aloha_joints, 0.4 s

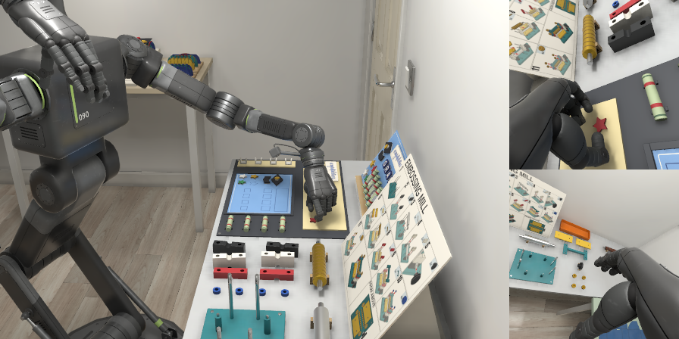R joints 115 58 -54 82 -101 114 -161, 426 -408 548, -1 0 -100, 100 0 -1, 96, tips 15 -12 123, 21 106 124, 4 106 125, -13 107 122, -28 104 102. L joints 50 29 -42 59 71 -61 -41, 601 217 15, 1 0 -100, -65 76 0, 19, tips 17 -23 106, 17 -71 108, 6 -43 74, -10 -40 66, -21 -39 59. Torso joints 347. Base. Camera 1080 -1048 818, -42 80 -44, 89 45 -2
[0.872, 0.501, -0.727, 1.029, 1.235, -1.062, -0.720, 0.20, 0.017, -0.023, 0.106, 0.017, -0.071, 0.108, 0.006, -0.043, 0.074, -0.010, -0.040, 0.066, -0.021, -0.039, 0.059, 2.004, 1.017, -0.935, 1.424, -1.763, 1.994, -2.814, 1.00, 0.015, -0.012, 0.123, 0.021, 0.106, 0.124, 0.004, 0.106, 0.125, -0.013, 0.107, 0.122, -0.028, 0.104, 0.102, 0.347, 0.000, 0.000, 0.000]

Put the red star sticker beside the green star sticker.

[0.871, 0.492, -0.726, 1.006, 1.242, -1.060, -0.734, 0.21, 0.017, -0.022, 0.107, 0.017, -0.071, 0.108, 0.006, -0.043, 0.074, -0.010, -0.040, 0.066, -0.021, -0.039, 0.059, 2.004, 1.017, -0.935, 1.424, -1.763, 1.994, -2.814, 1.00, 0.015, -0.012, 0.123, 0.021, 0.106, 0.124, 0.004, 0.106, 0.125, -0.013, 0.107, 0.122, -0.028, 0.104, 0.102, 0.347, 0.000, 0.000, 0.000]
